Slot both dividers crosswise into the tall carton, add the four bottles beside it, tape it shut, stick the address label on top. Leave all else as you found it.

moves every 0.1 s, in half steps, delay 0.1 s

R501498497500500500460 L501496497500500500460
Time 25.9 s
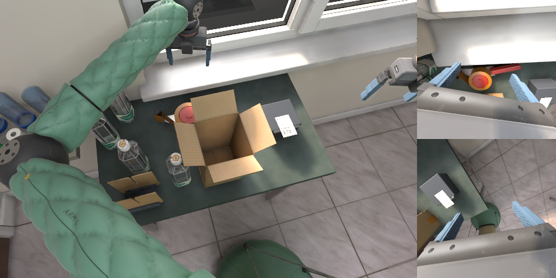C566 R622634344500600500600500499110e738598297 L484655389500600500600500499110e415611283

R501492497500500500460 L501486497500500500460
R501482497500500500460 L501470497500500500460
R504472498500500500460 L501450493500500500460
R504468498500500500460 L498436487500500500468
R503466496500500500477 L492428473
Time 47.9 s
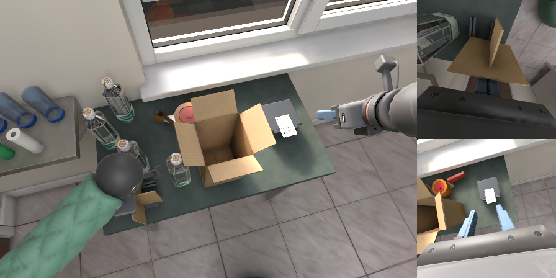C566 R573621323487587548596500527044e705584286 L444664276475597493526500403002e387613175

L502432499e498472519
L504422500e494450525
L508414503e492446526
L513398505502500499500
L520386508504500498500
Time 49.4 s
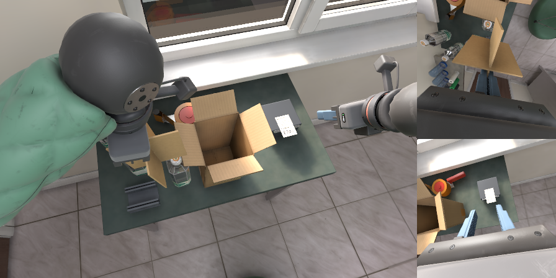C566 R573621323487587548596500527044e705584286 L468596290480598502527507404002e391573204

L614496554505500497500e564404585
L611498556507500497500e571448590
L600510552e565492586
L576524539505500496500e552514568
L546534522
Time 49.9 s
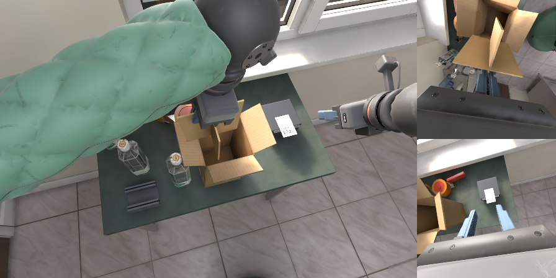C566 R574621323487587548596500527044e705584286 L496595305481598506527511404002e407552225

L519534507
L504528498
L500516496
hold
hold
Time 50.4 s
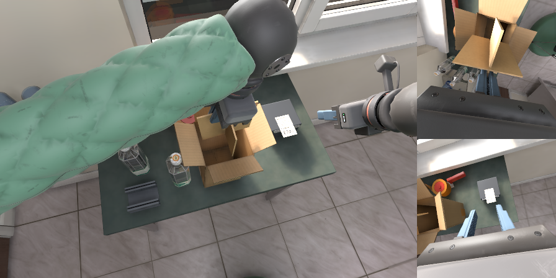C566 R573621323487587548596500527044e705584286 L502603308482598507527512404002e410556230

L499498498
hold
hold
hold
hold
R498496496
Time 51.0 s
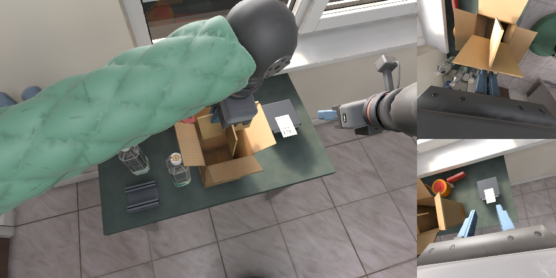C566 R573621323487587548596500527044e705584286 L503603308482598507527512404002e410556230

L496498497
hold
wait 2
L496508497
L495520498
L496526497
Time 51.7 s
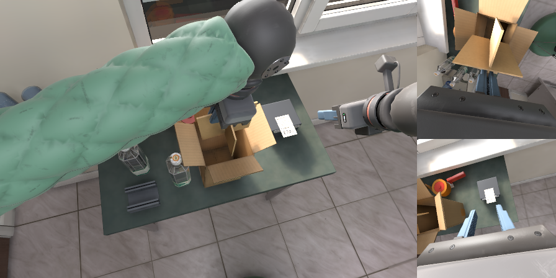C566 R573621323487587548596500527044e705584286 L502604308482598507527512404002e410557230

L496524495
L496518491
L493512486502500499500
L494510487
L497512493500500500500
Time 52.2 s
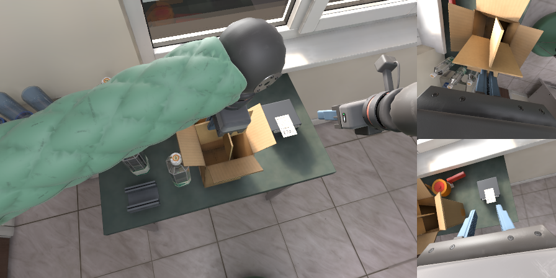C566 R573621323487587548596500527044e705584286 L501610307482598507527512404002e409560229

L502516504496500502500
L507522510491500504500e525510530
L510534515487500506500e534512539
L510544515486500509500e534516539
L508564512486500509500e534532539
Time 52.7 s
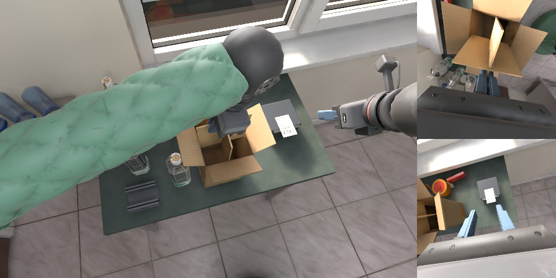C566 R573621323487587548596500527044e705584286 L502616309480598502527508404002e411562232

L504578509490500507500e529542533
L503594505493500503500e524550526
L501604502496500502500e518554520
L499604498
L498604496
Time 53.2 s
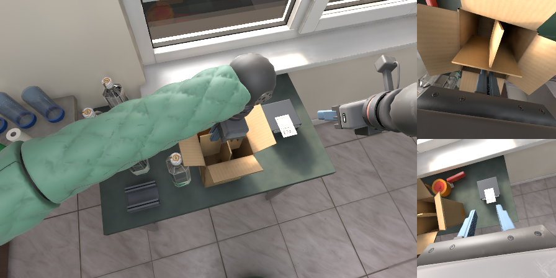C566 R573621323487587548596500527044e705584286 L503637312475597494527501404002e417571239

L498598496
L499590498e517550512
L499570498
L498552496
L498532496
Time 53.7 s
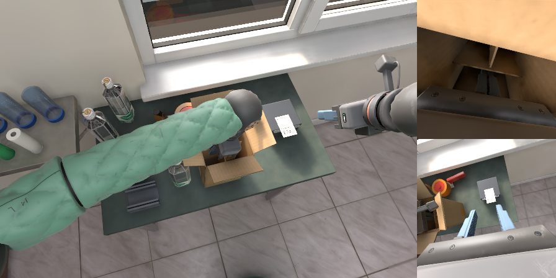C566 R573621323487587548596500527044e705584286 L503662312475597493527500404002e419583240

L499514498
L499504498
hold
hold
L499498498500500500514
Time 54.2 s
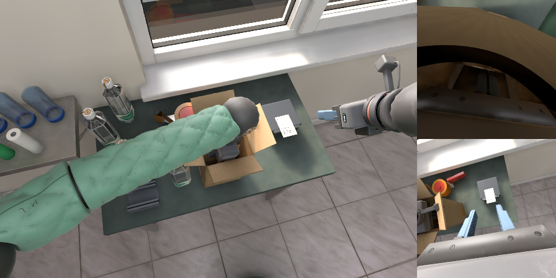C566 R573621323487587548596500527044e705584286 L503667312475597494527501404002e419586240

hold
hold
hold
L500494496
L500476496
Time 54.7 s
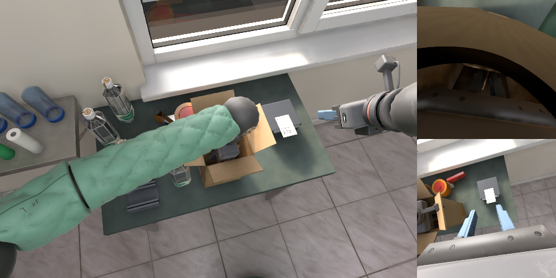C566 R573621323487587548596500527044e705584286 L503667312475597494527501404016e419586240

L499454498
L499426498
L499408498e499460503
L499396498e503450505
L496396495e498450501
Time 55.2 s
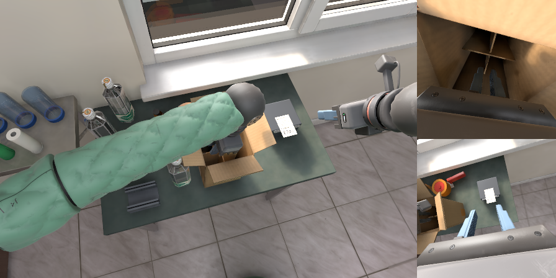C566 R573621323487587548596500527044e705584286 L503652312475597494527501404016e418580239

Re497500504 L479406488500500496500
L457420480501500488500
L427442468506500480500
L409470457507500472500
L405490454506500471500
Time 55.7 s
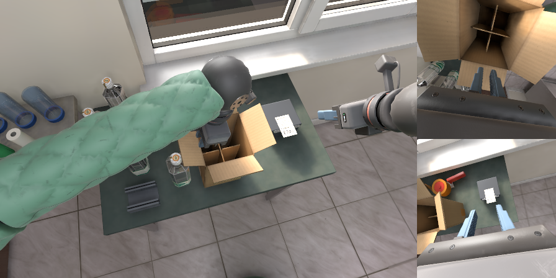C566 R573621323487587548596500527044e705583286 L493632307485599497527501404016e408570229

L422502462506500475500
L451516477504500485500e464522444
L481524489e490512483
L496520497e501508502
L502510499500500500500e503510505
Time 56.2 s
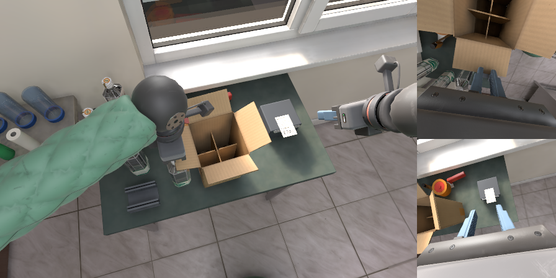C566 R573621323487587548596500527044e706583285 L479635301500600500527500404016e394575209

L502502499
hold
hold
hold
hold
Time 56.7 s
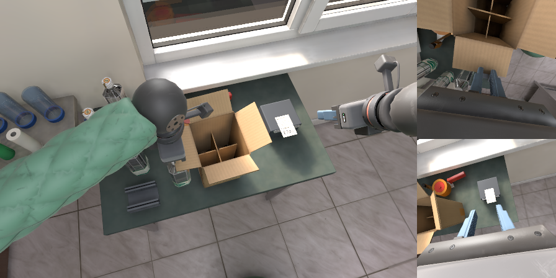C566 R573621323487587548596500527044e705584286 L479636301500600500527500404016e394576208

hold
hold
hold
L502498499
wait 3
L501514497500500500528
L500532500
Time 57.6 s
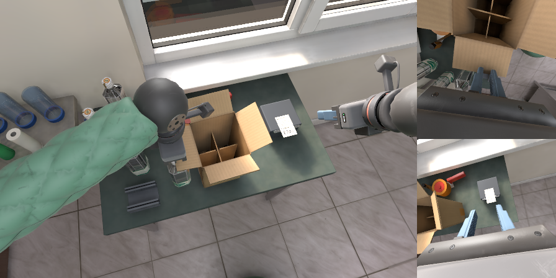C566 R573621323487587548596500527044e705584286 L480636301500600500527500404016e394576208

L500546500
L499546498
L501542497
L501540497
L499542498
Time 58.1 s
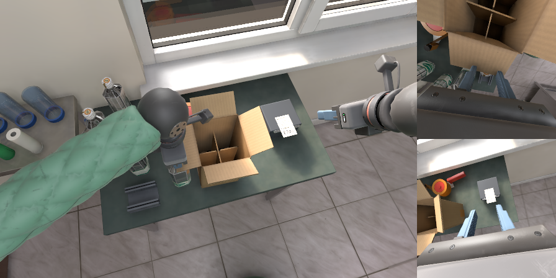C566 R573621323487587548596500527044e705584286 L480643302500600500527500404044e394580209

L499544498
hold
L498546496
hold
hold
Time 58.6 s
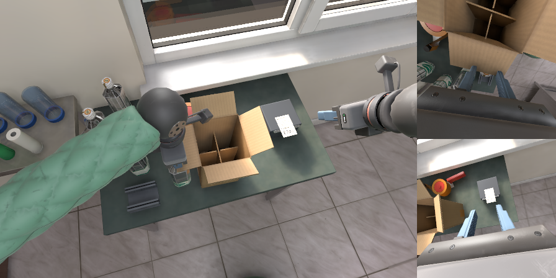C566 R573621323487587548596500527044e705584286 L480643302501600500526499404044e394580209

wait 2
L498528496
L498510496e503498505
L500488496e503486507
L500464496
L500440496
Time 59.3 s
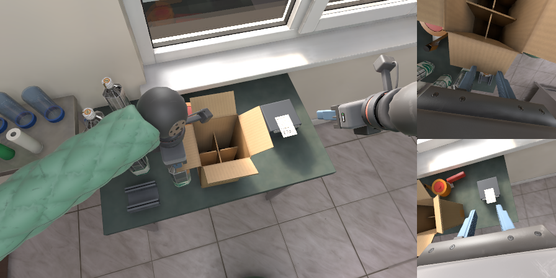C566 R573621324487587548596500527044e705584286 L480643302501600499526499404044e394579209

L502432495
L502442495
L501454497
L499474498
L500488500
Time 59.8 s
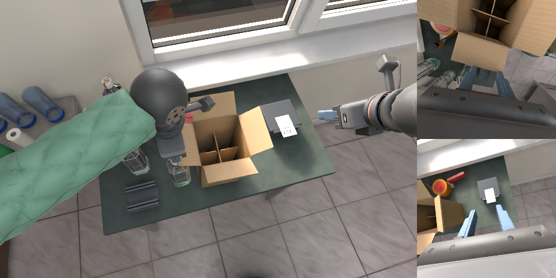C566 R573620323487587548596500527044e706584286 L480630301500600500527500404044e394573208

hold
L501496497
hold
hold
hold
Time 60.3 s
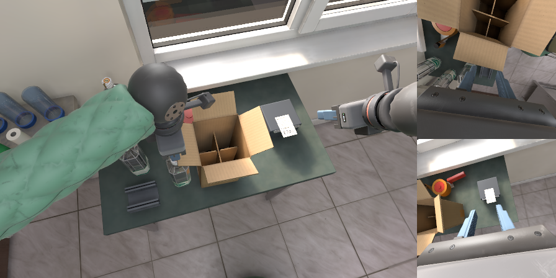C566 R573621323487587548596500527044e705584286 L480628302500600500527500404044e394573209

hold
L489498496503502488500
L479498492507504472500
L468502489512506459500e462538425
L468508489513508452500e467540425
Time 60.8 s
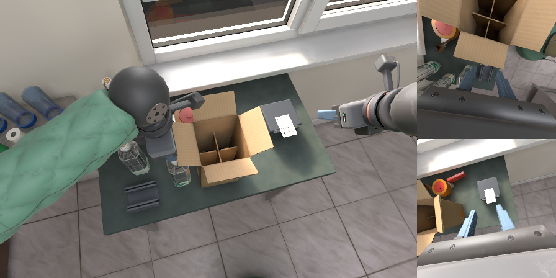C566 R573621324487587548596500527044e705584286 L477628301512599503525500403044e391575203

L481524493510506464500
L499542498
L517552503501502497500
L524556504
L526554503
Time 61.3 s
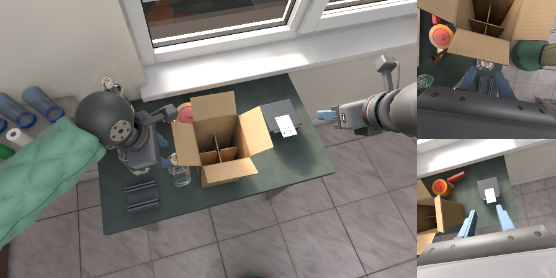C566 R573621323487587548596500527044e705584286 L475638300531595507521500402044e386583192

L521548501
L513538500
L511530499e508512516
L507516501
L504506500
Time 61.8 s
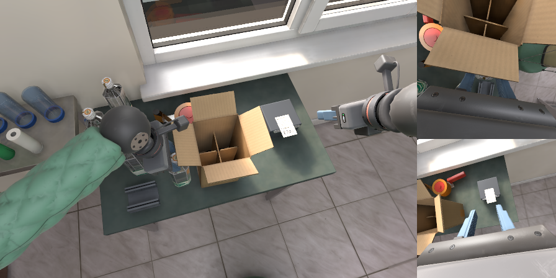C566 R573621323487587548596500527044e705584286 L479649301531595507521500402044e388588195

L504502498
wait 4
L502496499500500500460
L502496499500500500460
L502496499500500500460
L501498497
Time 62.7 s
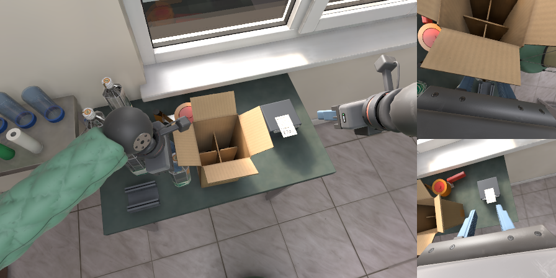C566 R573621323487587548596500527044e705584286 L480650301531595507521500402044e388588195

L501498497500500500490
L501498497500500500490
L499494498500500500490
L494482496
L487464495
L472446491
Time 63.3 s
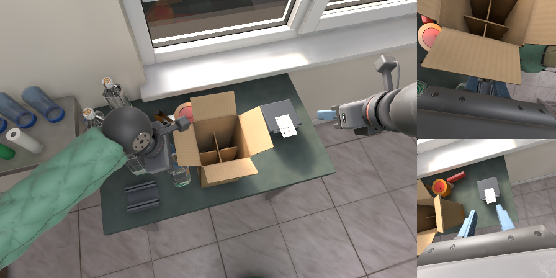C566 R573621323487587548596500527044e705584286 L479649301531595506521500402029e388588195

L457434485
L459424471
L476410458e485466469
L495394447500502500500e488462470
L507382439500504500500e490462474
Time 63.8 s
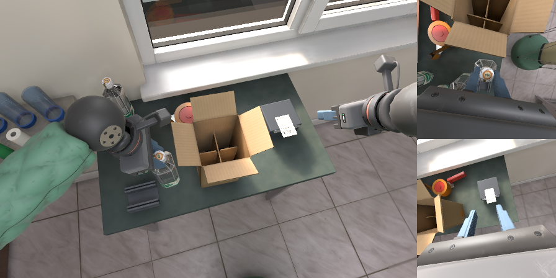C566 R573621323487587548596500527044e706584286 L471633296531595507521500402029e384582187

L513374434e490458474
L514378431499504498500e493464477
L513372434499504498500e494460478
L513374434500506500500e497462484
L513378434e497464484
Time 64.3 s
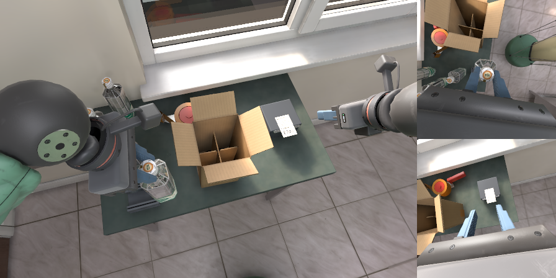C566 R573621323487587548596500527044e705584286 L473603280532595506518500402029e381571177

L516380435500504500500e498464487
L523394447499504498500e503466501
L537416462e508472523
L563452501500504500500e518478562
L579478540500504500500e530482596
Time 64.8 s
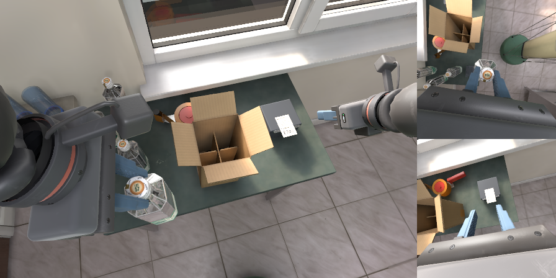C566 R573621323487587548596500527044e705584286 L478577266532595505515500401029e380562173

L581492581e542488622
L568496607500502500500e552492628
L561496619502504499500e558494627
L557496615502504499500e560496618
L551504602e558500603
